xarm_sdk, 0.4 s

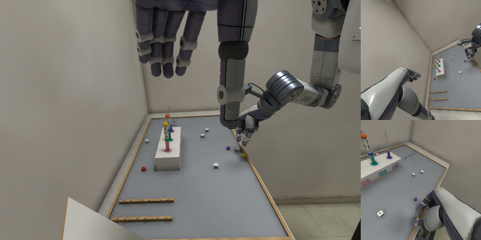R 303 -210 81, 26 20 -94, 17 -97 -16, 13, tips 15 28 125, 15 67 125, 6 44 74, -10 40 66, -22 39 59. L 479 151 363, 11 -23 -97, -40 88 -26, 96, tips 15 12 123, 21 -106 124, 4 -106 125, -13 -107 122, -28 -104 102. Base. Camera 493 349 408, 3 -92 -39, -100 -1 -7
right.set_servo_cartesian([302.7, -209.6, 81.2, -170.4, -17.0, 7.3])
right.set_gripper_position(112)
right.move_thumb(15.2, 27.6, 124.7)
right.move_index(15.1, 66.6, 125.3)
right.move_middle(5.8, 43.8, 74.0)
right.move_ring(-9.8, 40.4, 66.0)
right.move_little(-21.6, 39.4, 59.2)
left.set_servo_cartesian([478.8, 150.8, 363.2, -165.1, 0.1, -155.6])
left.set_gripper_position(850)
left.move_thumb(15.0, 12.0, 123.1)
left.move_index(21.1, -105.7, 124.2)
left.move_middle(4.0, -106.2, 125.3)
left.move_ring(-12.5, -106.9, 121.5)
left.move_little(-28.1, -104.4, 102.2)
base.move(0.0, 0.0, 0.0)

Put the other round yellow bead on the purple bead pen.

right.set_servo_cartesian([280.2, -211.9, 67.1, -169.9, -17.9, -0.9])
right.set_gripper_position(116)
right.move_thumb(15.3, 27.6, 124.8)
right.move_index(14.9, 66.4, 125.2)
right.move_middle(5.7, 43.9, 74.2)
right.move_ring(-9.8, 40.5, 66.1)
right.move_little(-21.1, 39.1, 58.8)
left.set_servo_cartesian([478.8, 150.8, 363.2, -165.1, 0.2, -155.6])
base.move(0.0, 0.2, 0.0)
